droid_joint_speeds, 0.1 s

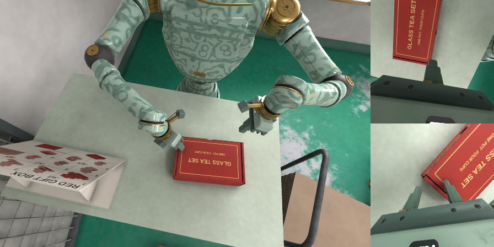R joints 86 21 -86 80 117 -87 -73, 525 -26 88, -6 32 -95, 41 87 26, 57. L joints 71 51 -51 119 125 -121 17, 452 202 193, 12 -23 -97, -99 -9 -10, 0. Torso joints 308. Base. Camera 754 41 771, -43 -7 -90, -22 97 4

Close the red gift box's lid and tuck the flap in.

[0.12, 0.09, 0.07, 0.05, 0.24, -0.15, 0.05, 0.38, 0.04, 0.37, 0.12, 0.07, 0.26, 0.00, -0.20, 0.64, 0.001, 0.000, 0.000, 0.00]
